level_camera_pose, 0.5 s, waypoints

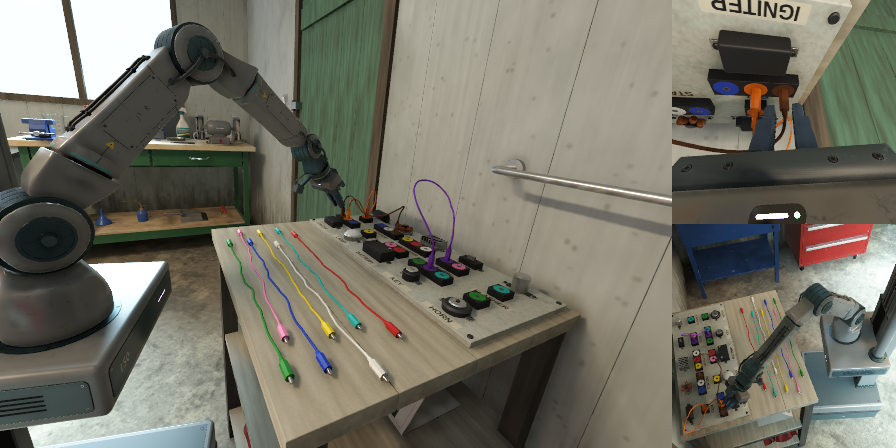R 24 243 957, 46 78 41, -66 0 75, 18. Base. Camera 318, 2 31 95, 100 -7 0
R506561489546578541434500575018 B500500500

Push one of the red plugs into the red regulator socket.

R499551482530588536457478588018
